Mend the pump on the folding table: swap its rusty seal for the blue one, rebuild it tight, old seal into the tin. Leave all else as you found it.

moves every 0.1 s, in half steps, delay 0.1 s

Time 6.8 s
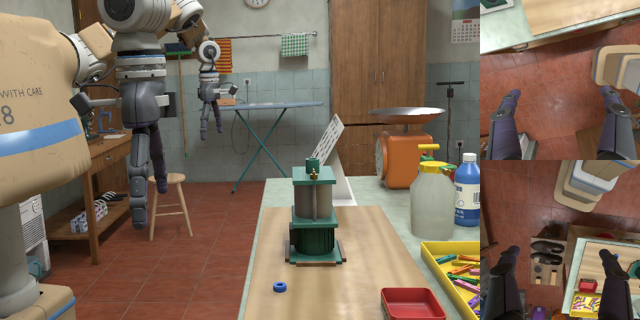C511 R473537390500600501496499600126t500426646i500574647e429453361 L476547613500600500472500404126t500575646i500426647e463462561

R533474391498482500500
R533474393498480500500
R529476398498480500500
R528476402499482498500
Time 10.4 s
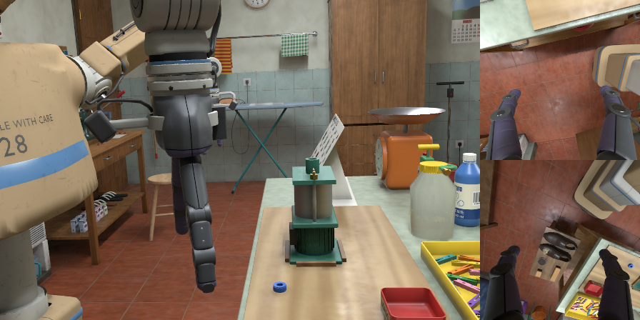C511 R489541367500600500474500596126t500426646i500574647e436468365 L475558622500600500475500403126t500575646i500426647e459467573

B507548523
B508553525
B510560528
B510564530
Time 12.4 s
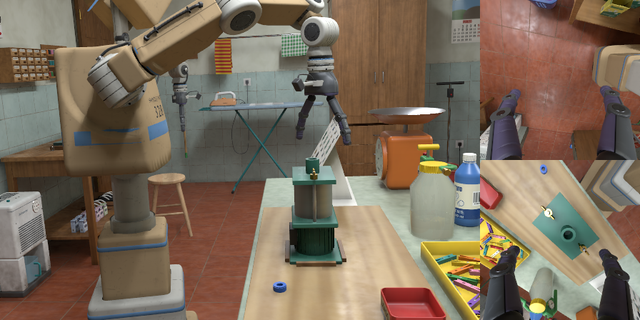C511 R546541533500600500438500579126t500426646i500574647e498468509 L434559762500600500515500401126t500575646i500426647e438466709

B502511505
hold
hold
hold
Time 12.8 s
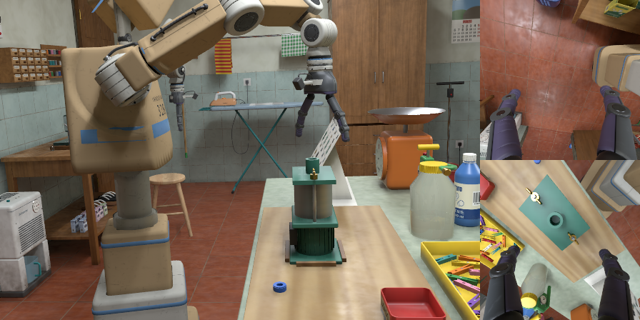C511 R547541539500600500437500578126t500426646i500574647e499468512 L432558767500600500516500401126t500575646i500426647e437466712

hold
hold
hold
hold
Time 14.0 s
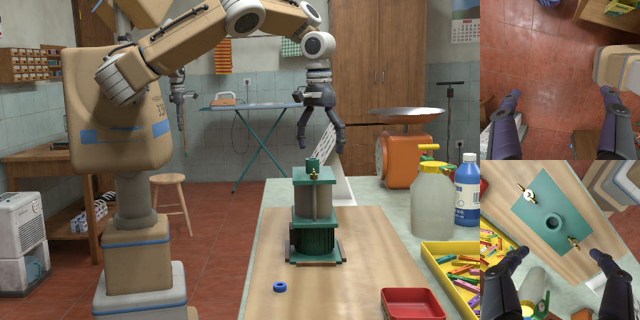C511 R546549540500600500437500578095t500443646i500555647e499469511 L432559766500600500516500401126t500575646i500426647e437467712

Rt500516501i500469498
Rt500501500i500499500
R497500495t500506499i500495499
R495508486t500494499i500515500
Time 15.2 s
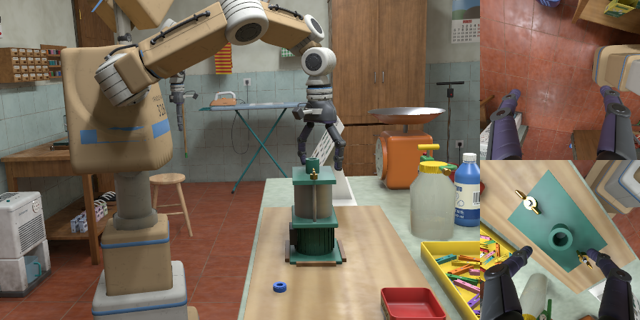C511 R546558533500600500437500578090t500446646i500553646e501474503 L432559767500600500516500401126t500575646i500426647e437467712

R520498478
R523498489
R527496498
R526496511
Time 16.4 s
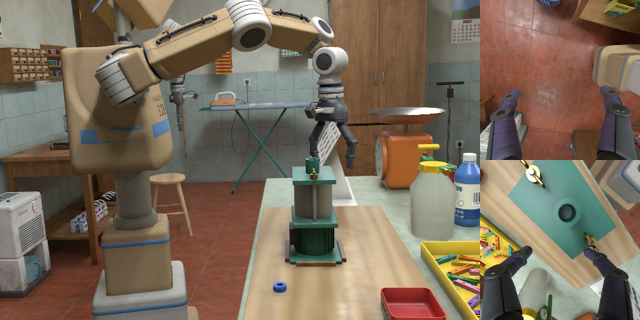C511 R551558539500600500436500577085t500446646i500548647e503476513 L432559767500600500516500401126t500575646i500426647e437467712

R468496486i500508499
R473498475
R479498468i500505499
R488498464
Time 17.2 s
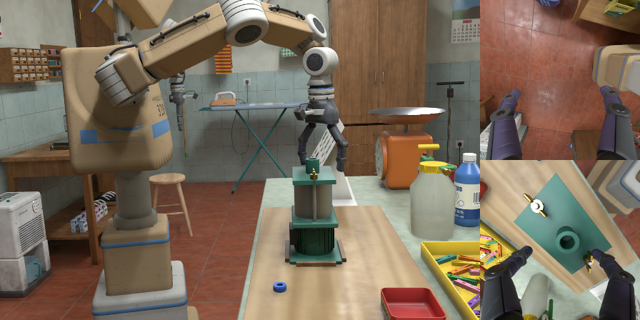C511 R547557531500600500437500577097t500446646i500560646e501475503 L432559766500600500516500401126t500575646i500426647e437467712

R528498496i500491501
R527498509i500490501
R522498518i500491501
R514496526i500493501
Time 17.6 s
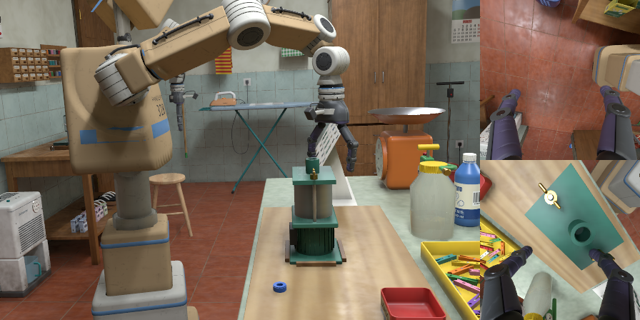C511 R552558531500600500436500577090t500446646i500553646e503477511 L432559766500600500516500401126t500575646i500426647e437467712

R505498532
R495498530i500499500
R484500525i500503500
R475498519i500506500
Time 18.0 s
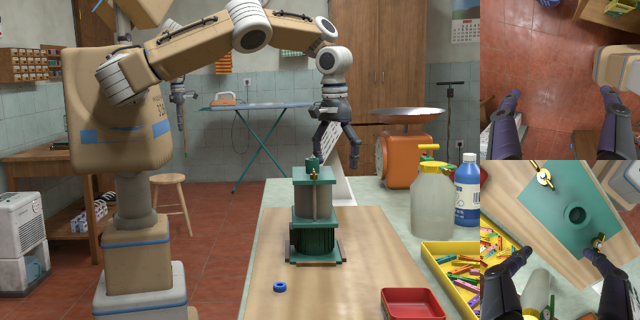C511 R553557538500600500436500577082t500446646i500545647e503477515 L432559766500600500516500401126t500575646i500426647e437467712

R469498511i500508500
R467498498i500509500
R468498488i500510499
R471498474i500508499
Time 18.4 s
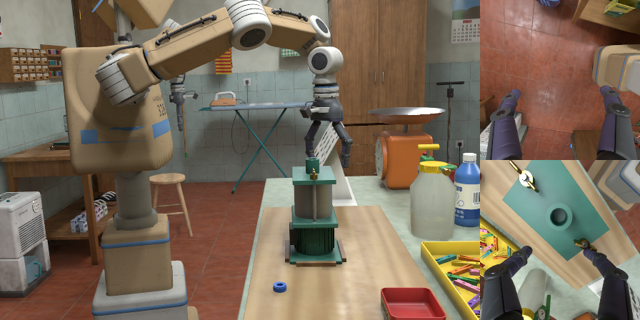C511 R548557539500600500437500577089t500446646i500551647e502476509 L432559767500600500516500401126t500575646i500426647e437467712

R477498468i500506499
R488498464i500503499
R498498465
R510498469i500497500
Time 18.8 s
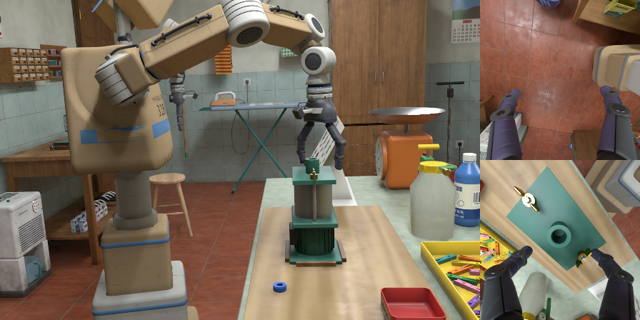C511 R545557534500600500437500577097t500446646i500560646e501475503 L432559766500600500516500401126t500575646i500426647e437467712

R519498474i500494501
R524498485i500492501
R528498495i500491501
R527498509i500490502
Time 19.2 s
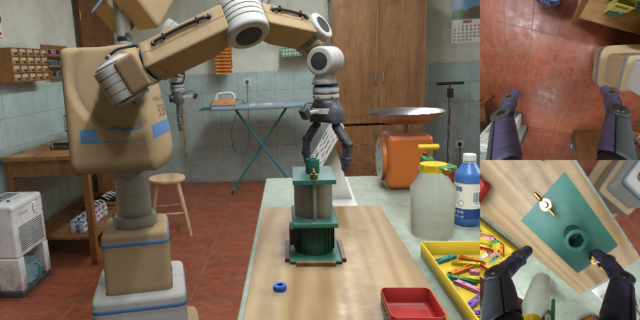C511 R550557530500600500436500577096t500446646i500559645e502476506 L432559766500600500516500401126t500575646i500426647e437467712

R522498518i500490502
R514498526i500492501
R505498530
R495498530
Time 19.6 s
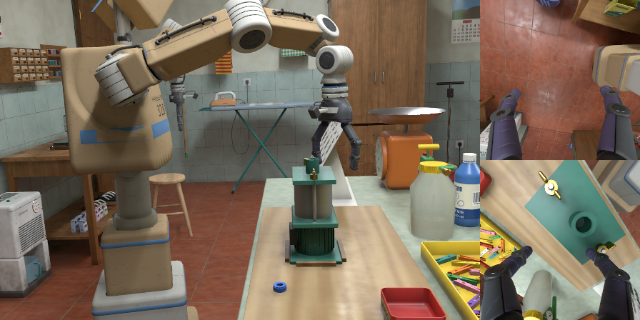C511 R554557534500600500436500577085t500446646i500548647e503478514 L432559766500600500516500401126t500575646i500426647e437467712

R485498527i500503500
R475500519i500505500
R470500511i500507500e494488484
R467498498i500509499
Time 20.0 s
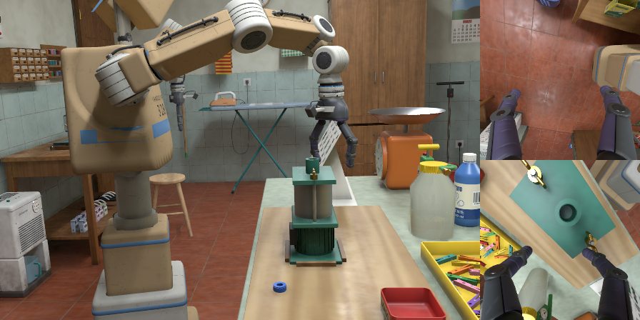C511 R551557539500600500436500577082t500446646i500545647e503476513 L432559766500600500516500401126t500575646i500426647e437467712

R466498488i500510499
R471498476i500509499 L497496497
R479498470i500507499
R485498476
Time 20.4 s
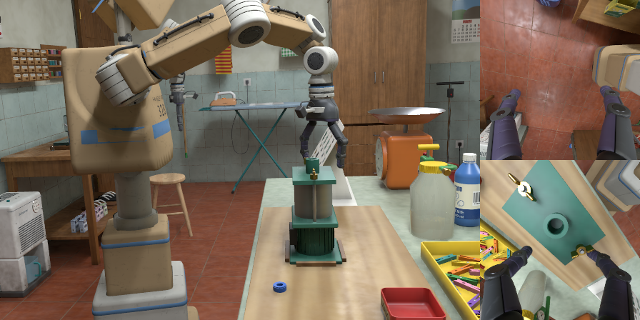C511 R546557537500600500437500577093t500446646i500556646e501475506 L432559767500600500516500401126t500575646i500426647e437467712

hold
Ri500497501
Ri500496501
R499498496i500494501
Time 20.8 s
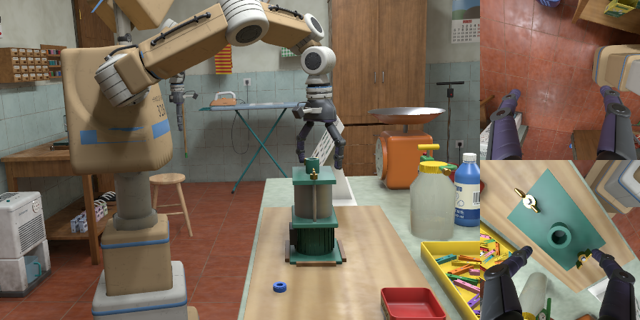C511 R545557535500600500437500577096t500446646i500559646e501474504 L432559767500600500516500401126t500575646i500426647e437467712

R500498484i500494501
R503498472i500493501
R510498469i500492501
R516498475i500491501
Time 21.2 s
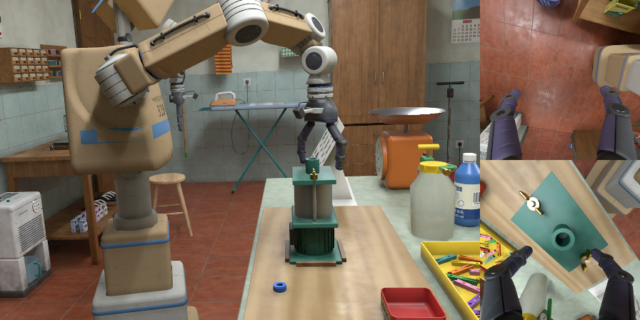C511 R546557532500600500437500577095t500446646i500558646e501475503 L432559767500600500516500401126t500575646i500426647e437467712

R524498485i500491501
R528498496i500491501
R527498509
R522498518i500494500
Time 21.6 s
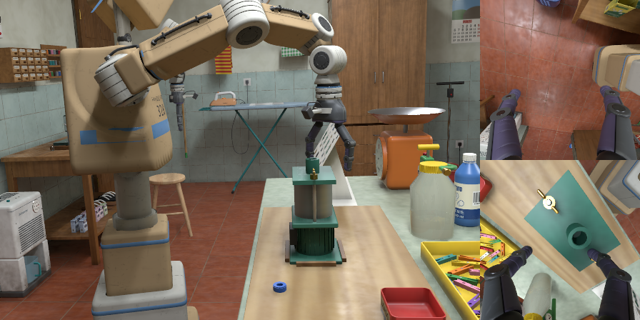C511 R551557530500600500436500577089t500446646i500551647e502476508 L432559766500600500516500401126t500575646i500426647e437467712

R515498524i500497500
R505498528
R495498530i500502500
R485498527i500504500
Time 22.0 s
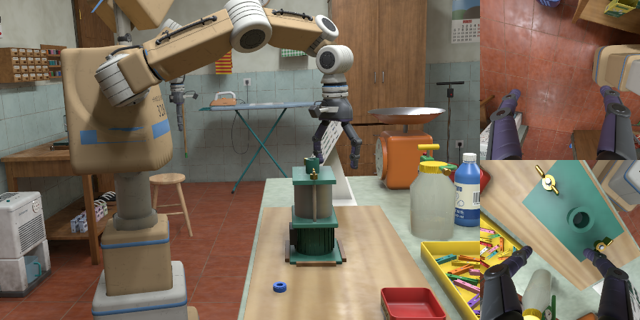C511 R554557535500600500436500577083t500446646i500546647e503477515 L432559766500600500516500401126t500575646i500426647e437467712

R477498519i500506500
R470498511i500508499
R467498500i500509499
R467498490i500510499
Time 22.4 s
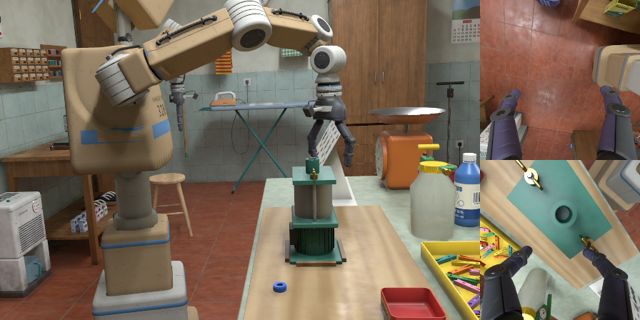C511 R550557540500600500436500577084t500446646i500547647e502476512 L432559767500600500516500401126t500575646i500426647e437467712

R471498476i500509499
R477498468i500507499
R486498464
R496498464i500499500
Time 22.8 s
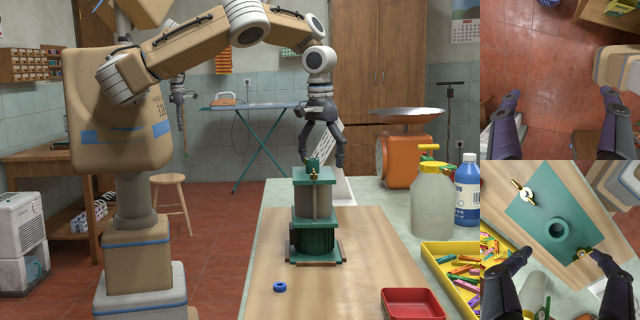C511 R546557536500600500437500577096t500446646i500559646e501475504 L432559767500600500516500401126t500575646i500426647e437467712

R508498469
R519498474i500495501
R524498485i500493502
R526498494i500491502
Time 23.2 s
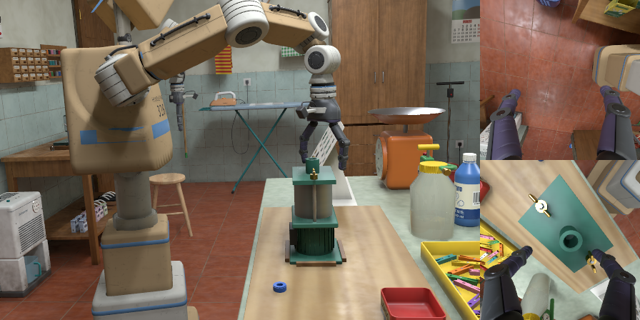C511 R548557530500600500437500577098t500446646i500561645e501476504 L432559766500600500516500401126t500575646i500426647e437467712

R525498506i500491501
R521498515i500497500
R515498524
R507498529i500501500
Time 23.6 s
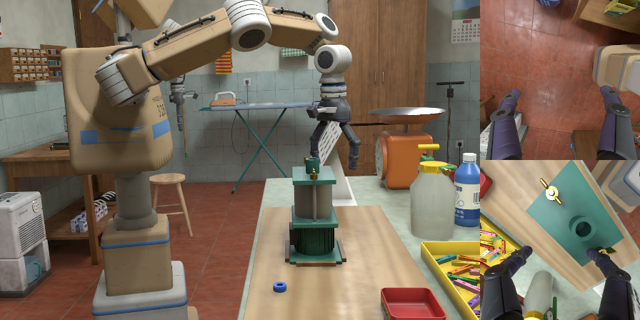C511 R554557532500600500437500577089t500446646i500552647e503478513 L432559766500600500516500401126t500575646i500426647e437467712

R495498528
R488498524
R493490511
R500484500
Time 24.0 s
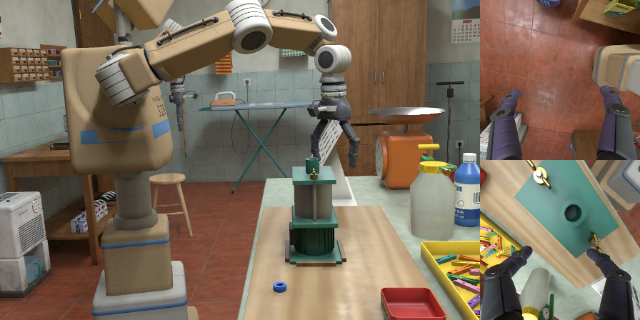C511 R553556538500600500437500577090t500446646i500552647e503478516 L432559767500600500516500401126t500575646i500426647e437467712

hold
R499494496
hold
hold
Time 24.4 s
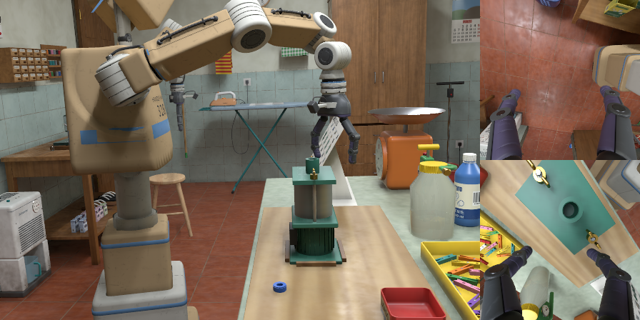C511 R554555538500600500437500577090t500446646i500553647e503477517 L432559767500600500516500401126t500575646i500426647e437467712

R497484497
R495470495
R490460481500490500500
R484462465500480500500
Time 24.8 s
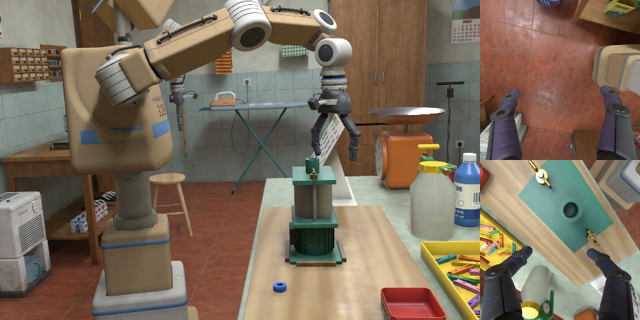C511 R554551538500600500436500577090t500446646i500553647e502474517 L432559767500600500516500401126t500575646i500426647e437467712

R478476447500472500500
R476494438500468500500
R476502438500466500500
R476502438500466500500
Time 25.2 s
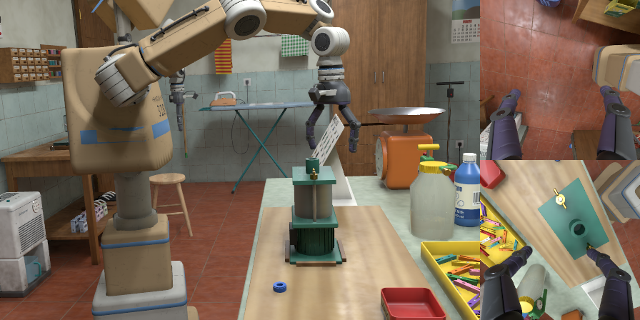C511 R550547527501600500422500562090t500446646i500553647e499470504 L432559766500600500516500401126t500575646i500426647e437467712

R476504438500466500500
R475504440500466502500e480490454
R479504450500472502500e485490470
R484502463500480500500
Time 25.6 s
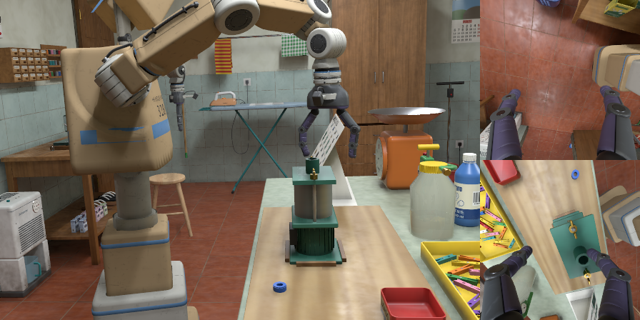C511 R546548515500600500409500541090t500446646i500553647e495468494 L432559766500600500516500401126t500575646i500426647e437467712

R491500479500490500500
hold
hold
hold
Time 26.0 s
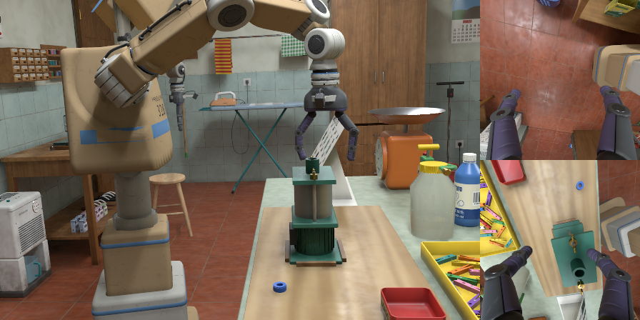C511 R545549512500600500406500535090t500446646i500553647e494467492 L432559766500600500516500401126t500575646i500426647e437467712

R502510492
R505520487
R505530487
R503532488
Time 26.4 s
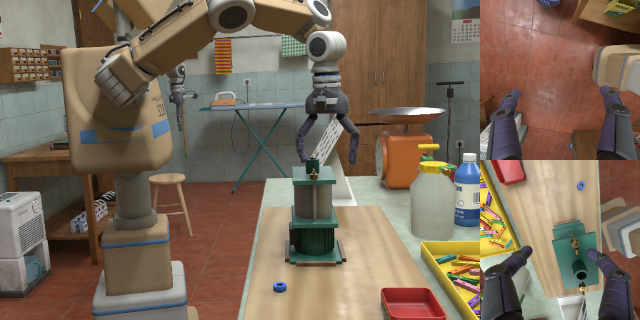C511 R546552511500600500406500535090t500446646i500553647e495470492 L432559766500600500516500401126t500575646i500426647e437467712

R499530494
R499524494
R501512486e507520496
R504504474
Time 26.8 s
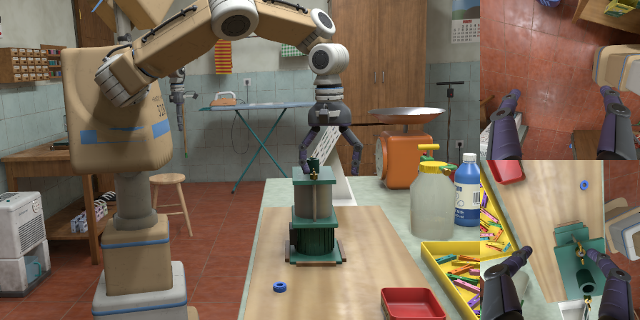C511 R547558510500600500406500535090t500446646i500553647e496473490 L432559766500600500516500401126t500575646i500426647e437467712

R513498470
R518498476
R524498487
R528498496
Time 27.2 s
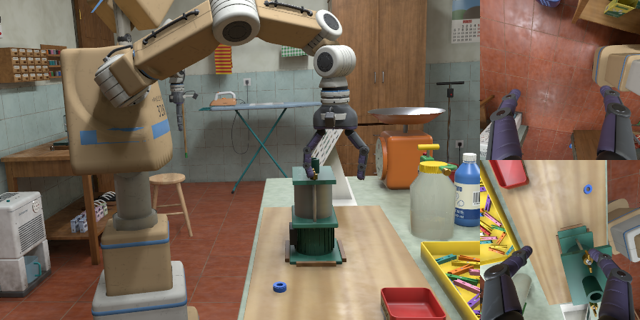C511 R550558505500600501406499535094t500446646i500557646e498475492 L432559766500600500516500401126t500575646i500426647e437467712

R527498509i500495501
R520498517i500494501
R512498526i500493501
R503498530i500493500
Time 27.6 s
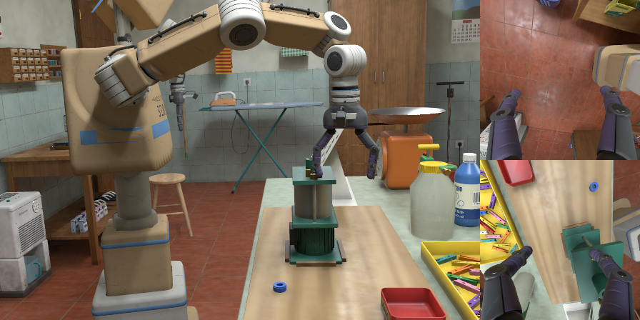C511 R555558507500600500406500535092t500446646i500555647e501477499 L432559766500600500516500401126t500575646i500426647e437467712

R492498531
R483498529
R474496520i500502500
R469498509i500504500
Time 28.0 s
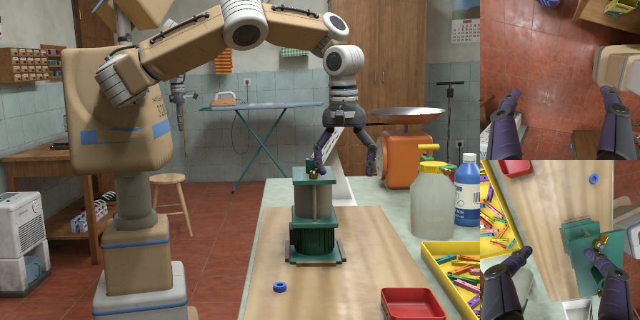C511 R554558513500600500406500535084t500446646i500546647e500476499 L432559767500600500516500401126t500575646i500426647e437467712

R467498498i500506500
R470500488i500508500
R475500477i500509500
R481498469i500509499
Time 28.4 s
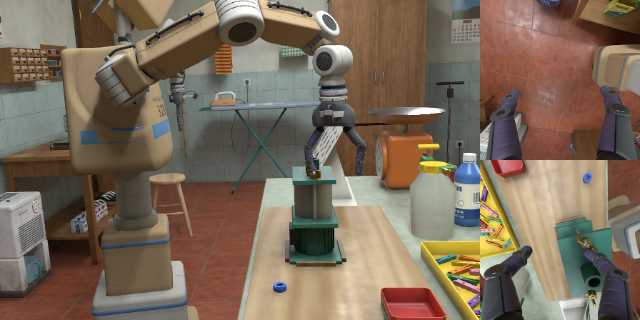C511 R548558513500600500406500535086t500446646i500549647e498474492 L432559767500600500516500401126t500575646i500426647e437467712

R490498465i500507499
R501498463
R512498468
R521498474i500498500
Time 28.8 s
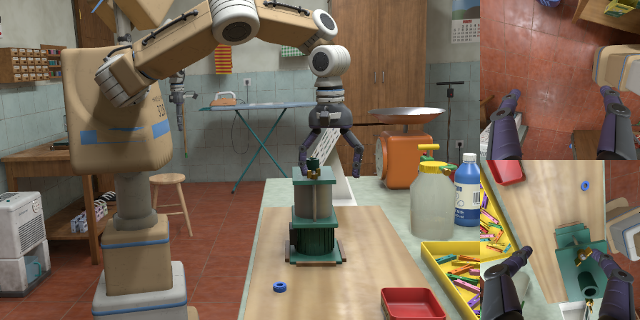C511 R547557507500600501407500536096t500446646i500559646e497475489 L431559766500600500516500401126t500575646i500426647e437467712

R524498485i500495501
R528498496i500493501
R525498508i500491501
R522498518i500490501
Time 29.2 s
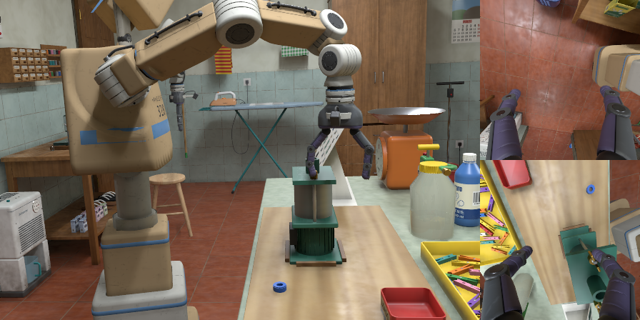C511 R552557505500600500407499535097t500446646i500560646e500476496 L432559766500600500516500401126t500575646i500426647e437467712

R515498524i500489501
R505498530i500491501
R492498531
R483498529
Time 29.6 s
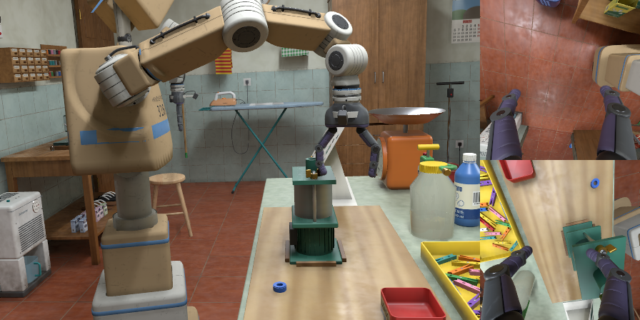C511 R555557510500600500406500535086t500446646i500549647e501477500 L432559766500600500516500401126t500575646i500426647e437467712

R474498520i500501500
R470498511i500504500
R467498498i500506500
R468498488i500508500
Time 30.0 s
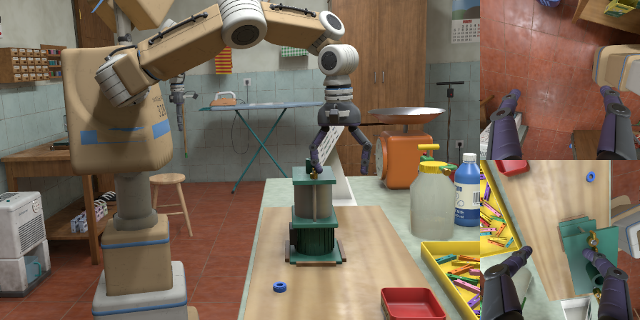C511 R551557514500600500406500535082t500446646i500545647e499475495 L432559766500600500516500401126t500575646i500426647e437467712

R474498479i500510500
R479500470i500510499
R491500463i500508499
R501498461i500505499
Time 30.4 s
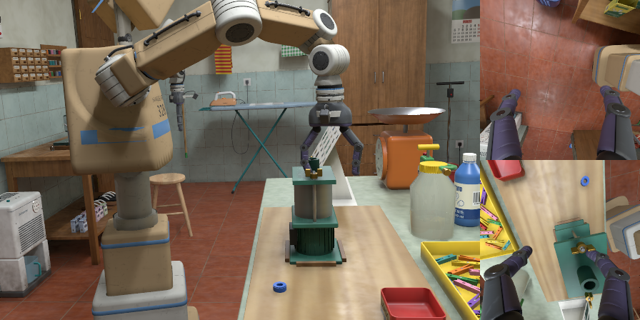C511 R547557511500600500407500536092t500446646i500554647e497475489 L432559767500600500516500401126t500575646i500426647e437467712

R512498468
R519498474i500498500
R524498485i500495501
R528498496i500493501
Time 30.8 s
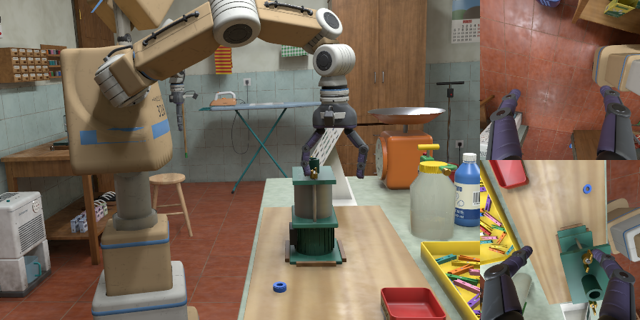C511 R549557505500600501407500536098t500446646i500561646e498476491 L432559766500600500516500401126t500575646i500426647e437467712

R527498509i500492501
R523498516i500490501
R513498524i500489501
R505498530
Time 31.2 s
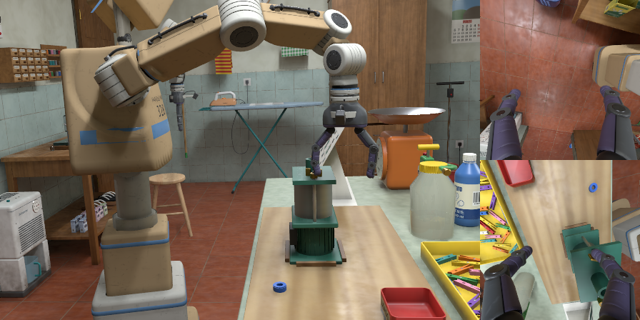C511 R555557507500600500406500535092t500446646i500555646e501477499 L432559766500600500516500401126t500575646i500426647e437467712

R494498532
R483498529
R474498522i500502501
R470498511i500504501
